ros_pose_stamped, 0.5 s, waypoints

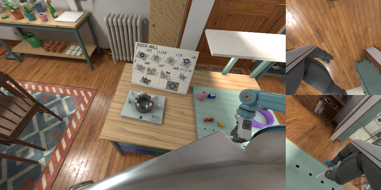R 111 -508 895, 0 -1 -100, -82 57 0, 0, tips 15 35 124, 17 57 125, 6 44 64. L -258 381 718, -95 20 -25, -27 -9 96, 96, tips 15 12 123, 21 -106 124, 4 -106 125. Base. Head -21 54. Camera 96 -26 1506, 55 -21 -81, -36 -93 0
right_pose: {position: {x: 0.1114, y: -0.5085, z: 0.8955}, orientation: {x: 0.465, y: -0.885, z: 0.002, w: 0.003}}
right_gripper: {position: 0.0003}
right_thumb: {thumb_x: 0.0153, thumb_y: 0.0353, thumb_z: 0.1236}
right_index: {index_x: 0.0168, index_y: 0.0575, index_z: 0.1254}
right_middle: {middle_x: 0.0064, middle_y: 0.0437, middle_z: 0.0638}
left_pose: {position: {x: -0.2585, y: 0.3813, z: 0.7180}, orientation: {x: 0.539, y: -0.576, z: -0.505, w: 0.350}}
left_gripper: {position: 0.0960}
left_thumb: {thumb_x: 0.0152, thumb_y: 0.0120, thumb_z: 0.1231}
left_index: {index_x: 0.0212, index_y: -0.1057, index_z: 0.1242}
left_middle: {middle_x: 0.0041, middle_y: -0.1062, middle_z: 0.1253}
base: {forward: 0.0000, left: 0.0000, turn_left: 0.000}
head: {pan: -0.364, tilt: 0.942}

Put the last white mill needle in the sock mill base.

right_pose: {position: {x: 0.1843, y: -0.4601, z: 0.9453}, orientation: {x: 0.202, y: -0.979, z: -0.001, w: 0.000}}
right_gripper: {position: 0.0000}
right_thumb: {thumb_x: 0.0164, thumb_y: 0.0466, thumb_z: 0.1198}
right_index: {index_x: 0.0181, index_y: 0.0454, index_z: 0.1209}
right_middle: {middle_x: 0.0064, middle_y: 0.0448, middle_z: 0.0631}
left_pose: {position: {x: -0.2583, y: 0.3812, z: 0.7180}, orientation: {x: 0.539, y: -0.576, z: -0.505, w: 0.350}}
